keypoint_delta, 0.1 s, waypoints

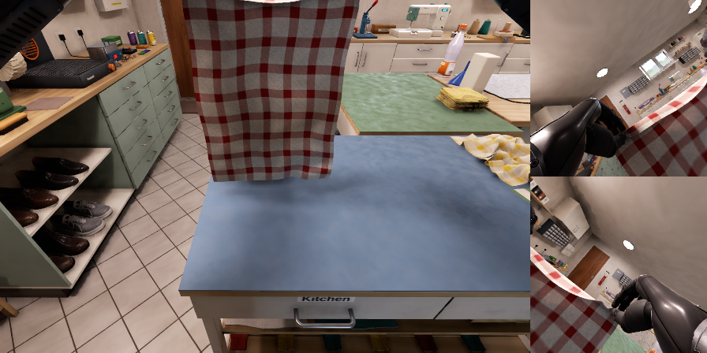R 147 2 529, -15 65 75, -13 -76 63, 0, tips 16 44 122, 21 57 125, 4 55 124, -13 52 122, -28 54 109. L -115 2 530, 16 65 74, -13 76 -64, 0, tips 16 -43 122, 21 -56 125, 4 -57 124, -12 -52 122, -27 -54 109. Base. Head 0 32. Camera 1331, 0 61 79, 100 0 0

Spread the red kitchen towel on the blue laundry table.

R500517527500501501500501501t501506498i500494498m500499499r500500500l500500500 L500518527499499501499499501t500495498i500506498m500500499r500500500l500499500 B500500500 E500501
